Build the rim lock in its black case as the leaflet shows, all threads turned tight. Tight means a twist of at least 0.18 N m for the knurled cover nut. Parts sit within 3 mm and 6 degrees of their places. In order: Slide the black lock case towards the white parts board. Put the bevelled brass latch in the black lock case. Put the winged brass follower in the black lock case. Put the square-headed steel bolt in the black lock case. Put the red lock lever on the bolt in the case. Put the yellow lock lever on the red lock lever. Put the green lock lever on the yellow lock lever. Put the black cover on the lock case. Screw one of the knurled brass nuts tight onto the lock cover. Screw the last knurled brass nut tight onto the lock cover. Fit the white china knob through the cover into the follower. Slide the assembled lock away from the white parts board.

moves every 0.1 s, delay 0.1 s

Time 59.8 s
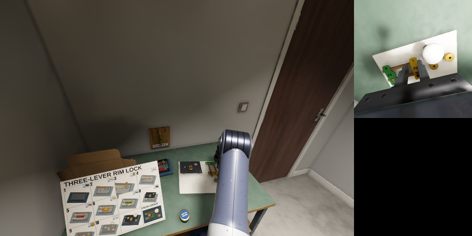C528 R570683405500600500502500400027e549575340

hold
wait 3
R500506499500500500503
R500513499
R500514499
R500511499
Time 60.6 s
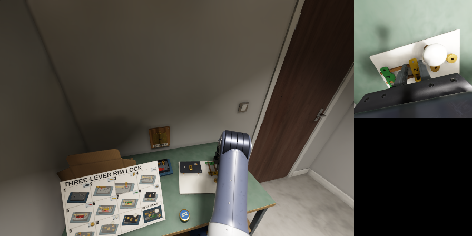C528 R570686405500600500502500400030e550577341

R500506499
hold
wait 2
R500499499500500500482
hold
hold
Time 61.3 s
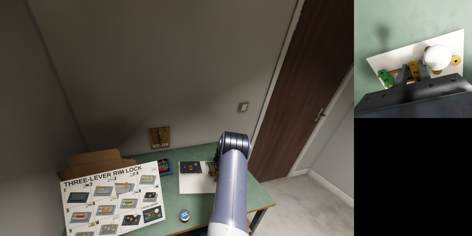C528 R570689405500600500502500400028e550579342

hold
R500496499
R500490499
R494481499
R483474500500499500500
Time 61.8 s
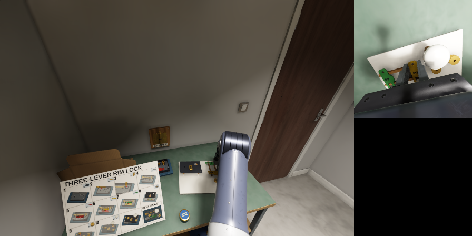C528 R570687405500600500502500400024e550578341

R470476502500498500500
R458487503500497500500
R449495503500496500500
R447498503500496500500
R447499503500496500500
